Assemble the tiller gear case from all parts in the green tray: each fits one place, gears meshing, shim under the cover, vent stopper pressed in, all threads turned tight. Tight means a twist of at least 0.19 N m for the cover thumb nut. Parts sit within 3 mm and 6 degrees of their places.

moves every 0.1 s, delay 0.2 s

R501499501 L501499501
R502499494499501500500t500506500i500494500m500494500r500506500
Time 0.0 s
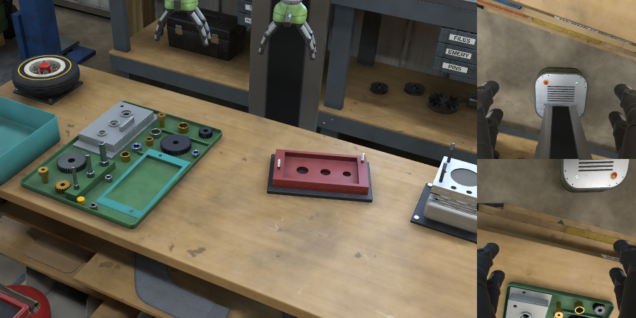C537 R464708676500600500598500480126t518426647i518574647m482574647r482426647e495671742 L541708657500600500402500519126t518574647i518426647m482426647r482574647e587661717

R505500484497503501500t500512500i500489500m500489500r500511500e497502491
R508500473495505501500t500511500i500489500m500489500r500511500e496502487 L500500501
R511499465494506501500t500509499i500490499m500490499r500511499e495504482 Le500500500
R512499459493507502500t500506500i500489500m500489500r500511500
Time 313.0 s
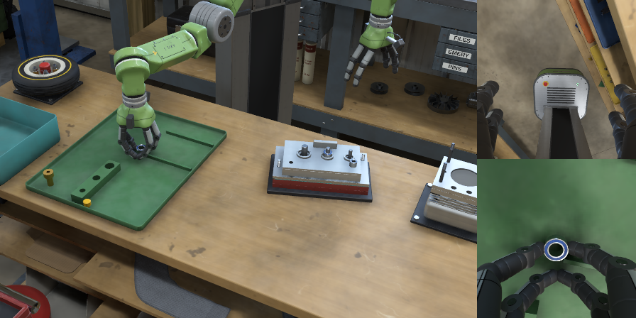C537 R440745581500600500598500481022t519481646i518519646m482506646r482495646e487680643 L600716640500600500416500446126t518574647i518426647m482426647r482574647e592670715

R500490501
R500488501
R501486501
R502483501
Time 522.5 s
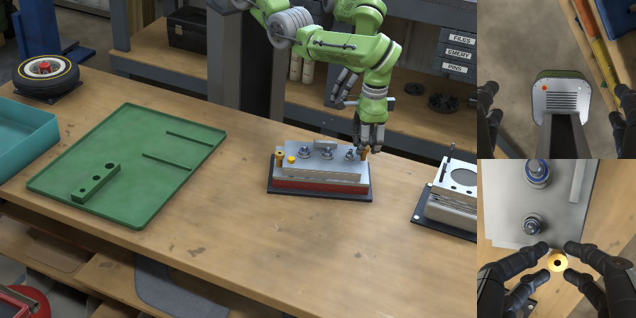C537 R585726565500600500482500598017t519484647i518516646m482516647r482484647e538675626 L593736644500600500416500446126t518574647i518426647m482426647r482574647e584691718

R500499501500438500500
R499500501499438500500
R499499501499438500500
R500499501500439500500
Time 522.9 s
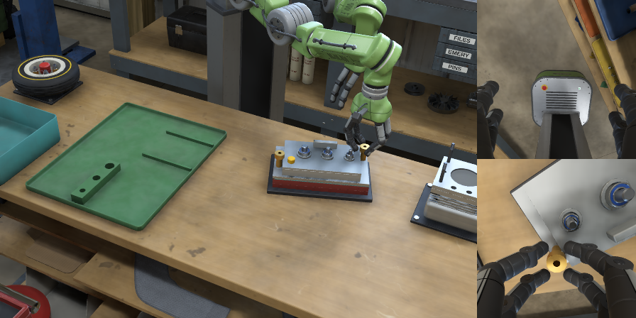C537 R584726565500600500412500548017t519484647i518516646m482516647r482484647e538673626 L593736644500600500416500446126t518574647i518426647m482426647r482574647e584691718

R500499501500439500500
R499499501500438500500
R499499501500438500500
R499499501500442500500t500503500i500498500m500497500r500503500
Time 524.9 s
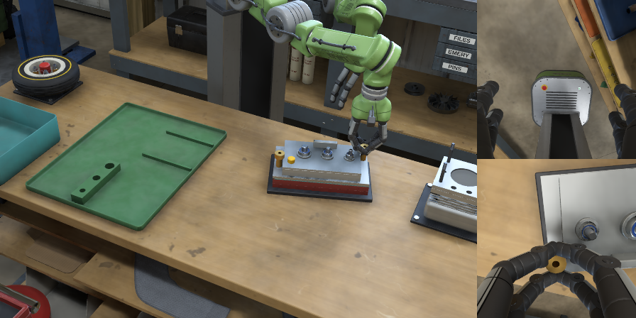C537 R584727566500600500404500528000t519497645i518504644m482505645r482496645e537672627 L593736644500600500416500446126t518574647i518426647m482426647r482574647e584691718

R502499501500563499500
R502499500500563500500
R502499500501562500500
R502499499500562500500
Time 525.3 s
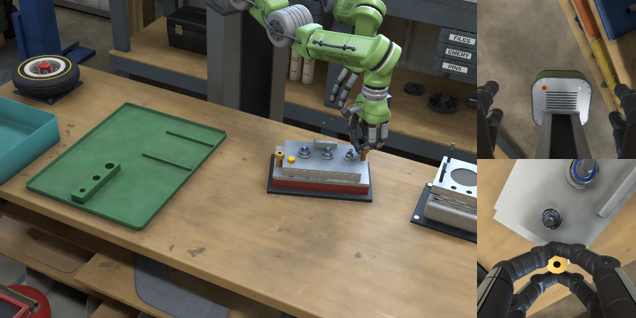C537 R585727566500600500451501587000t519496645i518503644m482504645r482497645e538675627 L592736644500600500416500446126t518574647i518426647m482426647r482574647e584691718

R502498499500563500500r500539469
R501498499500563499500
R501498499500563499500
R501498499500563500500
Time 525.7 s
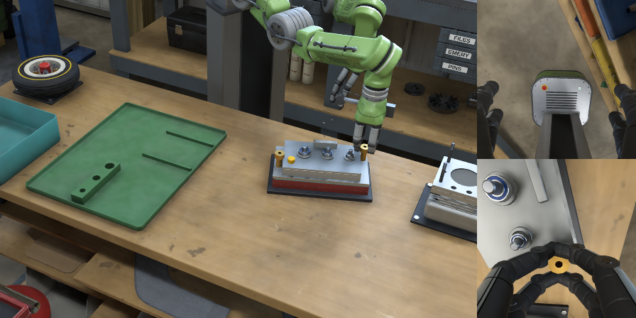C537 R584728565500600500547500588000t518496645i518502643m482504645r482498644e538676625 L592736644500600500416500446126t518574647i518426647m482426647r482574647e584691718

R501498498500562500500m500460467
R500498497499563500500t500530479i500465473r500538470
R499498497499563500500
R498498498499563500500
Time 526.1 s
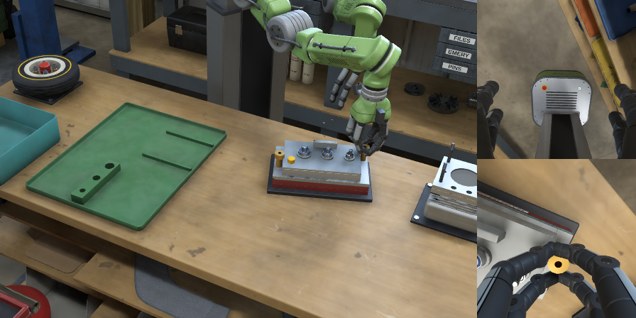C537 R584728565500600500598500520000t518494646i518502643m482505646r482497644e538678625 L593736644500600500416500446126t518574647i518426647m482426647r482574647e584691718

R497498498500563500500
R497498498500562499500m500458466
R496498499499563500500
R496497500499559500500t500530479m500458467r500537471
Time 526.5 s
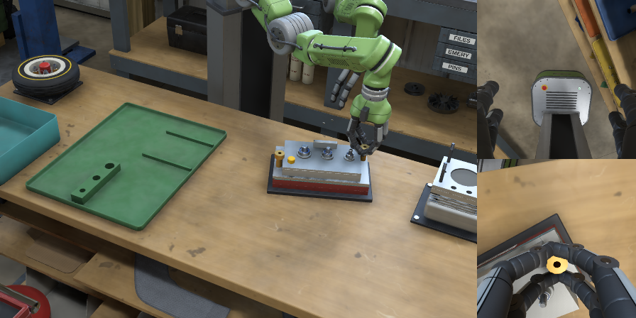C537 R584728566500600500583500445000t519495646i518501643m482506646r482497644e538680625 L593736644500600500416500446126t518574647i518426647m482426647r482574647e584691718

R498497499499538500500t500522486i500476484m500468478r500528481
R499498498500516500500t500505495i500497497m500491493r500504496
R499497499t500493500i500513504m500509500r500487503
Rt500493500i500516504m500510500r500486503
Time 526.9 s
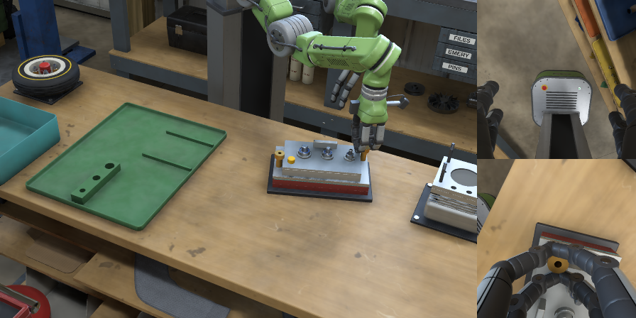C537 R584728566500600500513500401000t519493647i518501642m482505646r482499644e538681626 L593736644500600500416500446126t518574647i518426647m482426647r482574647e584691718

Ri500515505
Ri500511503
R500499501499496500500i500504501
R500497501499477500500i500501500
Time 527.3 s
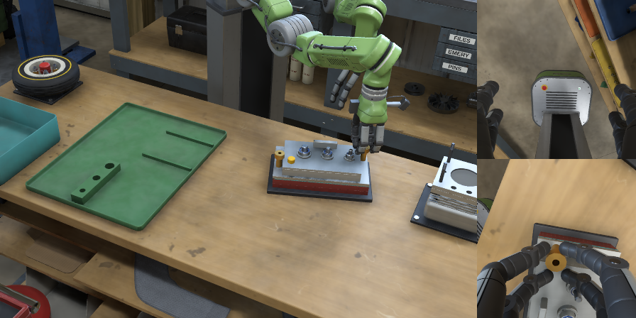C537 R584727565500600500509500400012t519485647i518513646m482514646r482487646e538681625 L593736644500600500416500446126t518574647i518426647m482426647r482574647e584691718

R500496501500457500500i500499500
R500497501500446500500
R500498501500444500500
R500499501500443500500
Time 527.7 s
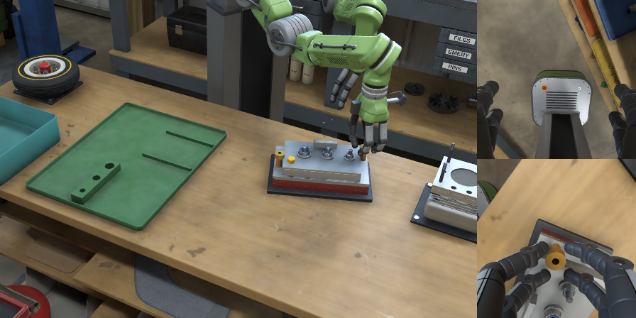C537 R584726565500600500539500408017t519485647i518517647m482516646r482485646e538680625 L593736644500600500416500446126t518574647i518426647m482426647r482574647e584691718

R499499501500443500500
R499499501500444500500
R499499501500444500500
R500499501500443500500
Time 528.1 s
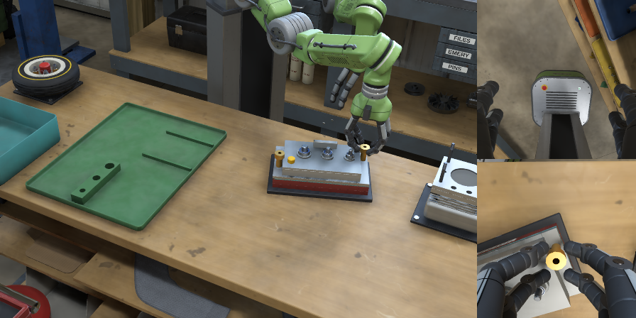C537 R584726565500600500594500465016t519485647i518516647m482516646r482485646e538679626 L593736644500600500416500446126t518574647i518426647m482426647r482574647e584691718

R499500501500443501500
R499499501500444500500
R500499501500444500500
R500499501499444500500
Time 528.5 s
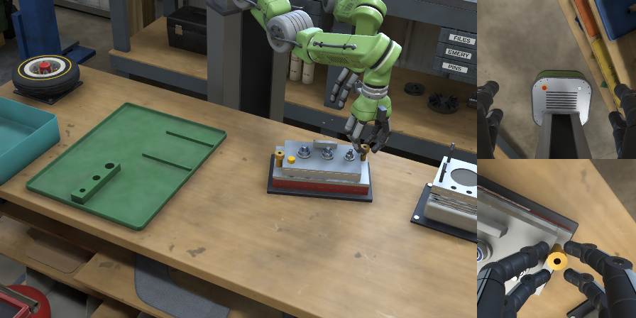C537 R584726565500600500590500544016t519485647i518516647m482516646r482485646e538678626 L593736644500600500416500446126t518574647i518426647m482426647r482574647e584691718

R499499502499443500500t500497500i500502500m500502500r500497500
R499499502500443500500t500493500i500506500m500506500r500493500
R499499501500444500500
R500499501500444500500
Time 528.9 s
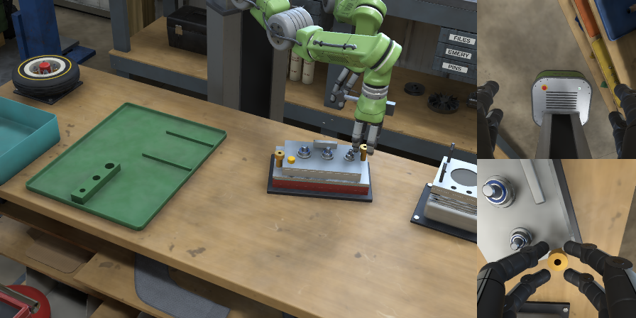C537 R584726565500600500529500596017t519484647i518517647m482516646r482484646e538676626 L593736644500600500416500446126t518574647i518426647m482426647r482574647e584691718

R500499501499447500500
R503499504500466500500
R506500506500487500500
R508501507
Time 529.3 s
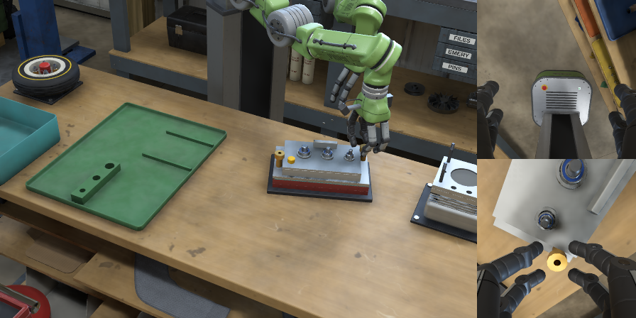C537 R584726565500600500452500588028t519478647i518522647m482522646r482478646e538674626 L593736644500600500416500446126t518574647i518426647m482426647r482574647e584691718

R508502507
R505500505
hold
hold
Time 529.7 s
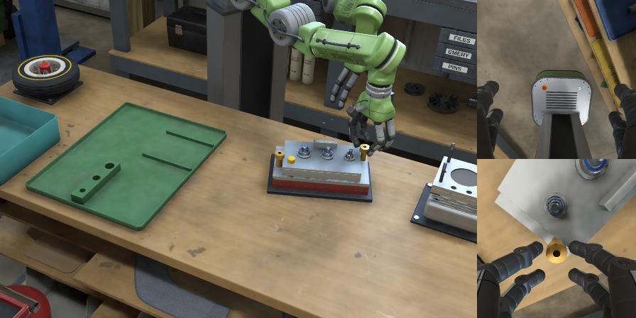C537 R588727568500600500442500582029t519478647i518522647m482522646r482478646e539674627 L593736644500600500416500446126t518574647i518426647m482426647r482574647e584691718

hold
R499501502
R499502502t500503500i500496500m500498500r500502500
Rt500505500i500494500m500495500r500504500
Rt500505500r500504500
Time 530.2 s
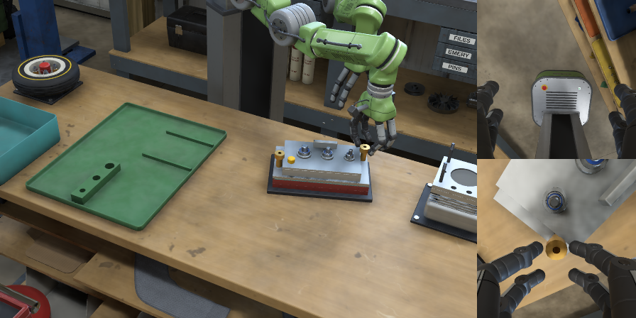C537 R588727568500600500442500582029t519478647i518522647m482522646r482478646e539674627 L593736644500600500416500446126t518574647i518426647m482426647r482574647e584691718

Rt500505500i500497500m500495500r500504500
Rt500500499i500499499m500495500r500504500
Rt500500499m500495500r500504500
Rm500495500r500504500
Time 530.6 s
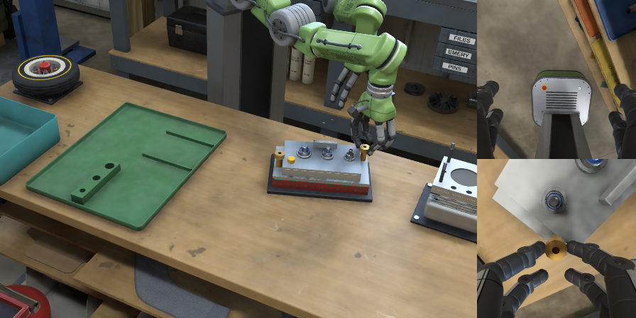C537 R588727568500600500442500582022t519481647i518519647m482517646r482482646e539674628 L593736644500600500416500446126t518574647i518426647m482426647r482574647e584691718

Rm500495500r500504500
Rm500495500r500504500
Rm500495500r500505500
Rm500495500r500505500
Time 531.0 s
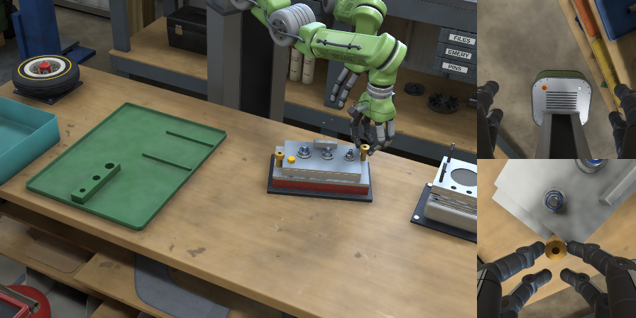C537 R588728568500600500442500582023t519480647i518519647m482511647r482487646e539674628 L593736644500600500416500446126t518574647i518426647m482426647r482574647e584691718

Rm500495500r500505500
Rr500505500
Ri500498499m500498499r500501499
Rt500513495i500481492m500482489r500518490
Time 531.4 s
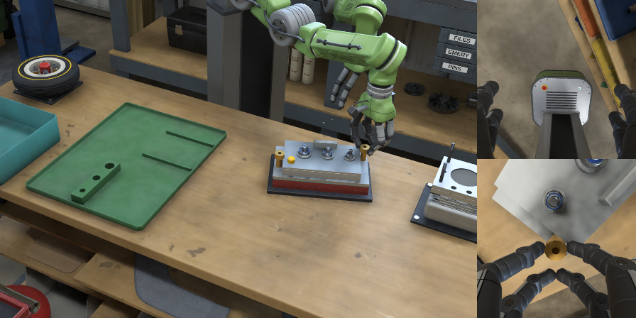C537 R588728568500600500442500582023t519480647i518519647m482506647r482492647e539674628 L593736644500600500416500446126t518574647i518426647m482426647r482574647e584691718

Rt500525489i500465482m500467477r500533478
R500499501500501500500t500532482i500456472m500459466r500541468
R501499500500509500500m500460468
R501499499500518500500
R501499498500524500500
R501498498500525500500
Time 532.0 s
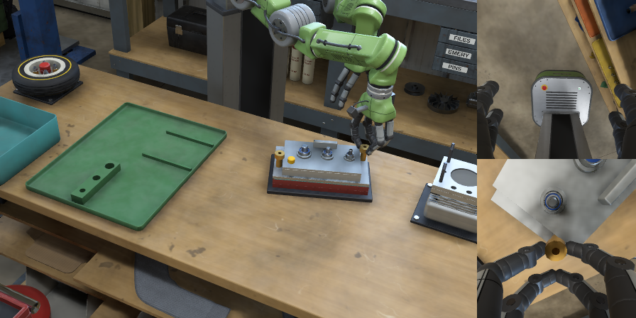C537 R588728568500600500446500584018t519483646i518517646m482503645r482494645e539674627 L593736644500600500416500446126t518574647i518426647m482426647r482574647e584691718

R501498498500524500500
R500498498500522500500
R500498499499515500500
hold
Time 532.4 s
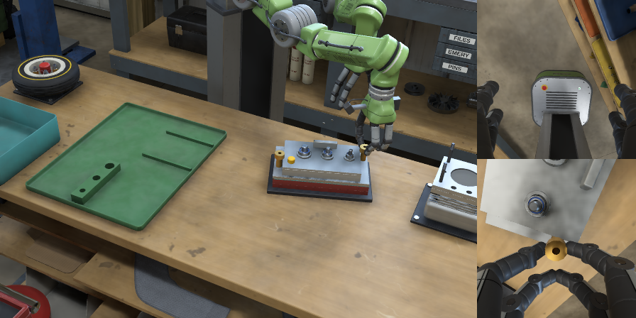C537 R589728567500600500478500598017t518484645i518517646m482503645r482494645e540674626 L593736644500600500416500446126t518574647i518426647m482426647r482574647e584691718

hold
hold
hold
R500498502500500500500
hold
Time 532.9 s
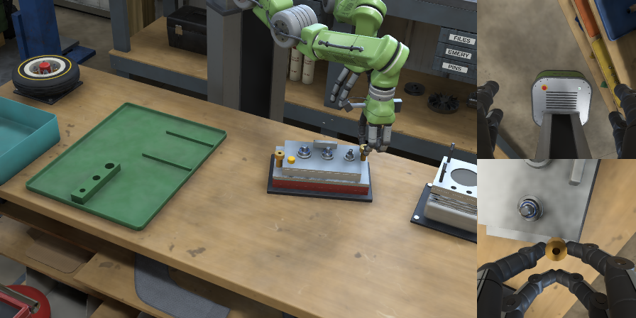C537 R589728566500600500491500600017t518483645i518517646m482503645r482494645e540674626 L593736644500600500416500446126t518574647i518426647m482426647r482574647e584691718

hold
R500498500500511500500
R500498499500522500500
R500498498500527500500
R499498498500525500500
R499497499500517500500
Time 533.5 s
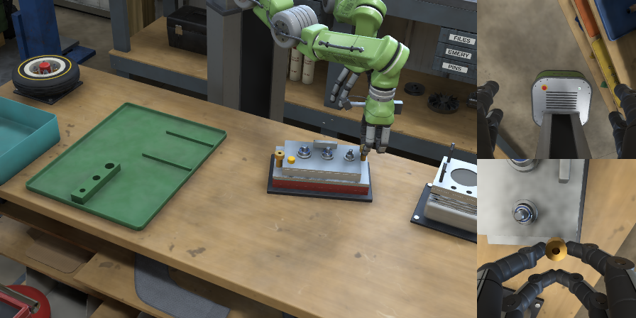C537 R589728565500600500510500600017t518483645i518517645m482503645r482494645e541674625 L593736644500600500416500446126t518574647i518426647m482426647r482574647e584691718

hold
hold
R500498502
hold
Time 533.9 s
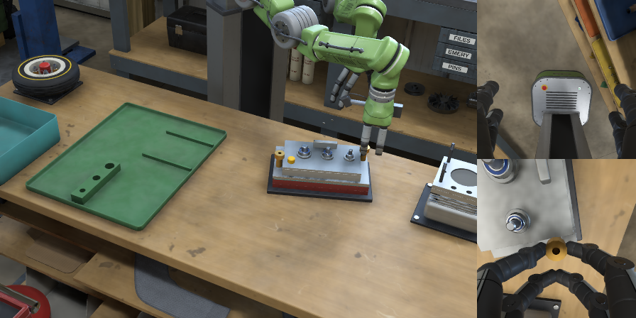C537 R589728564500600500528500596017t518483645i518517646m482503645r482494645e541674624 L593736644500600500416500446126t518574647i518426647m482426647r482574647e584691718

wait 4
R499498500500514500500
R498498498500525500500
R499498499500521500500
hold
hold
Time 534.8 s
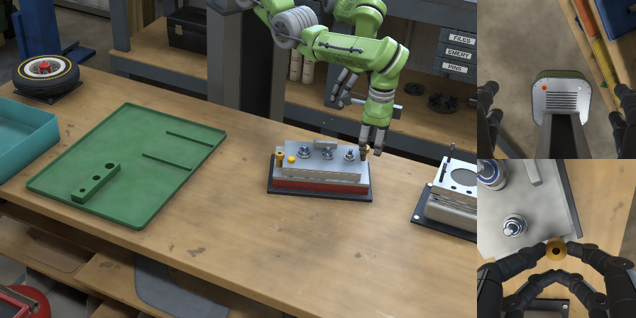C537 R588728564500600500544500590017t518483645i518517646m482503645r482494645e541674624 L593736644500600500416500446126t518574647i518426647m482426647r482574647e584691718

hold
Rt501516493i499476489m500477486r500523487
Rt500501500i500499500m500499500r500501500
Rt500499500i500501500m500501500r500499500
R499498501t500499500i500502500m500501500r500499500
Rt500499499m500501499r500499499
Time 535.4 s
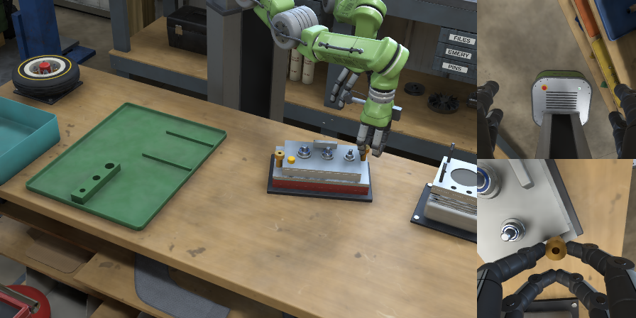C537 R588728563500600500550500586019t517482646i518517646m482504646r482493646e541674624 L593736644500600500416500446126t518574647i518426647m482426647r482574647e584691718

Rt500499499i500502499m500502499r500498499
Rt501494500i500505500m500509500r500490500
Ri500505501m500515501r500488501
Rt501496501i500503501r500489501
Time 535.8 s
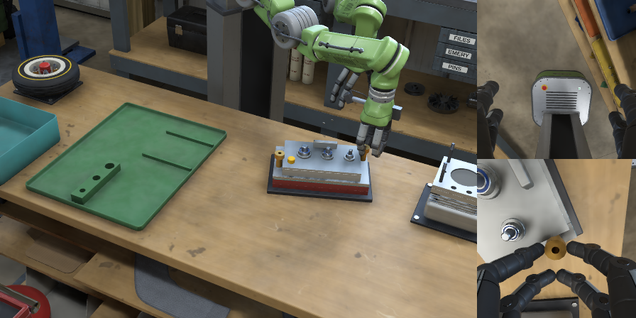C537 R588727563500600500551500586024t517479645i518520646m482507645r482491645e541674624 L593736644500600500416500446126t518574647i518426647m482426647r482574647e584691718

Rt500500501i500500501m500509501
Rt500503500
Rt500503500i500499500
hold
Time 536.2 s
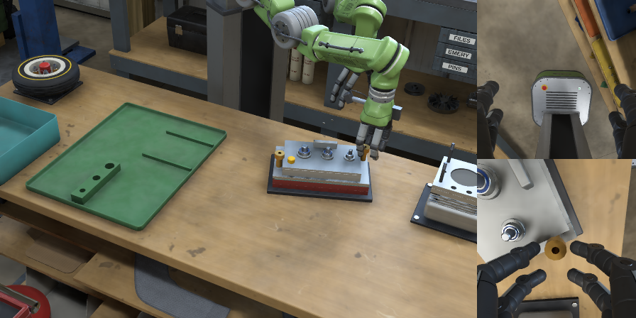C537 R588727563500600500551500586033t518474646i518523647m482520646r482479646e541674624 L593736644500600500416500446126t518574647i518426647m482426647r482574647e584691718

hold
hold
hold
R499500501
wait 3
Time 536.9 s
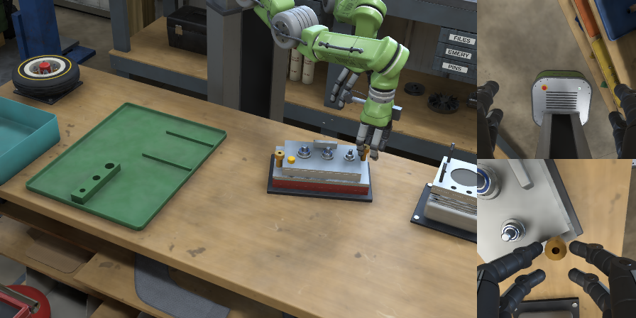C537 R588728563500600500551500586029t518477646i518522647m482522647r482478646e541674624 L593736644500600500416500446126t518574647i518426647m482426647r482574647e584691718

R499495501
R500491501
R500487501
R500484501
R499480501
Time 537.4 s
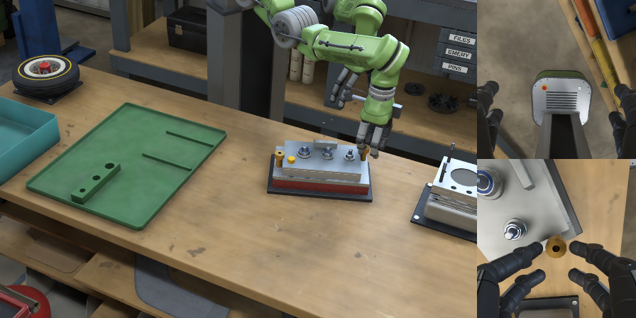C537 R588726563500600500551500586029t518477646i518522647m482522647r482478646e541674624 L593736644500600500416500446126t518574647i518426647m482426647r482574647e584691718

R499476501t500497500i500503500m500504500r500496500
R499471501t500492500i500509500m500509500r500491500
R499466502t500486500i500514500m500514500r500486500
R499464501t500484500i500517500m500517500r500483500
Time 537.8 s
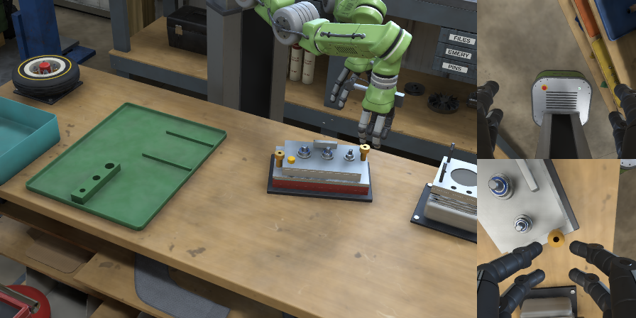C537 R588717563500600500551500586032t518476646i518524647m482524647r482477646e541671623 L593736644500600500416500446126t518574647i518426647m482426647r482574647e584691718

R499467501t500483500i500518500m500518500r500482500
R500475501t500488500r500486500
R500483502r500492500
R500490501
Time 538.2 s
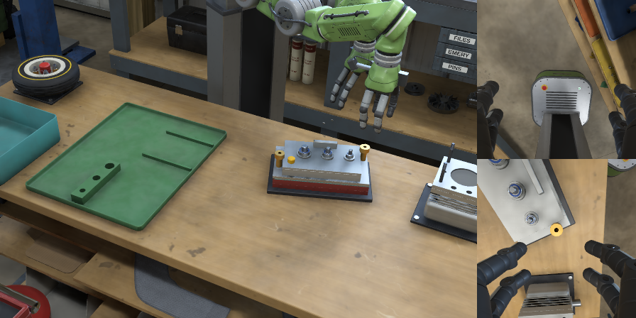C537 R588703563501600500551500586071t518456647i518543647m482543647r482457647e542664622 L593736644500600500416500446126t518574647i518426647m482426647r482574647e584691718

R499496501m500502500
hold
hold
hold
